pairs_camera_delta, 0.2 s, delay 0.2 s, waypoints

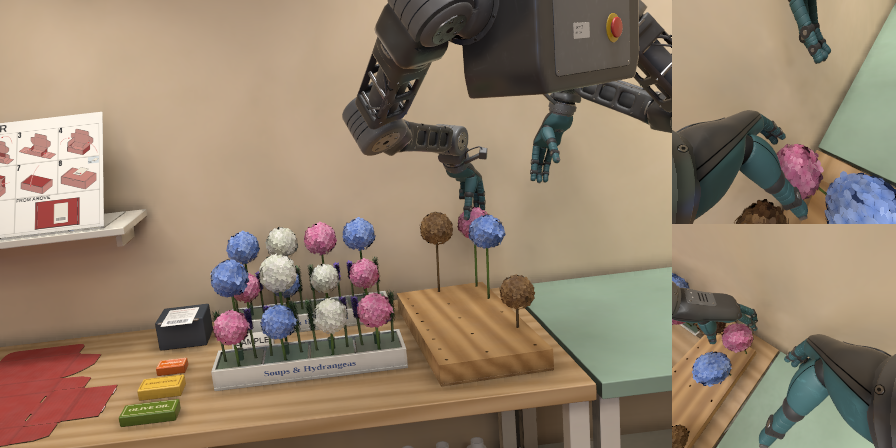R 515 -137 1647, -10 94 -32, -15 31 94, 96, tips 15 -12 123, 21 106 124, 4 106 125, -13 107 122. L 350 -35 1709, 11 97 21, -47 24 -85, 95, tips 15 8 124, 24 -101 125, 6 -102 125, -10 -40 66. Base. Camera 617, -11 -97 -21

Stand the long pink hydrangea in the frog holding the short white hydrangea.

R: position x=-1 y=+1 z=+0 | L: position x=+3 y=+33 z=+8 rotation rx=+0.3 ry=+0.5 rz=-0.3 grip=-1 thumb thumb_x=+0 thumb_y=+0 thumb_z=+0 index index_x=+0 index_y=-1 index_z=+0 middle middle_x=+0 middle_y=+0 middle_z=+0 ring ring_x=+0 ring_y=-1 ring_z=-1 | base forward=+0 left=+0 turn_left=+0.0
